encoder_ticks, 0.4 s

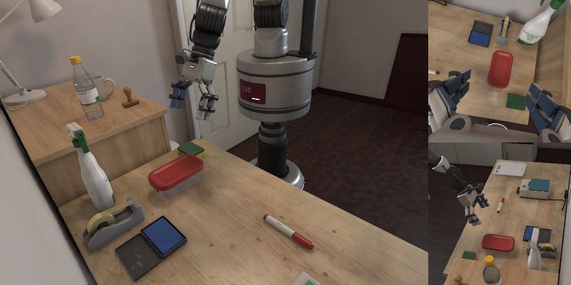R joints -17 36 105 -32 15 47, 595 139 230, 45 -1 -89, -1 -100 0, 120. Torso joints 126. Camera 975 712 531, -54 -67 -51, -74 67 -9
1851,2461,3245,1685,2222,2580,120,126

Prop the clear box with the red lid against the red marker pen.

1859,2482,3278,1237,2157,3022,120,126
